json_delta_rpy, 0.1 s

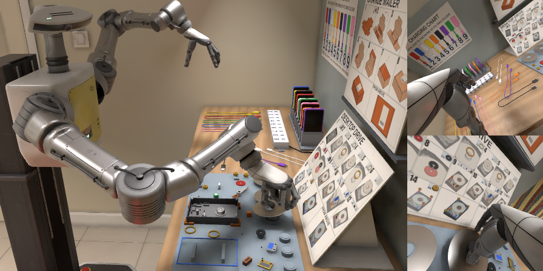R 723 -202 59, 13 -6 -99, 89 -43 14, 15, tips 16 29 122, 18 72 123, 7 48 68, -11 46 61. L 452 418 335, 0 0 -100, -100 0 0, 104, tips 9 10 133, 25 -112 135, 6 -113 135, -11 -113 131. Base. Camera 605 -1133 662, -9 92 -38, 100 9 -2

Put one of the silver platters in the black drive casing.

{"right": {"position": {"x": -6.0, "y": 0.6, "z": 0.7}, "grip": 0.00}}
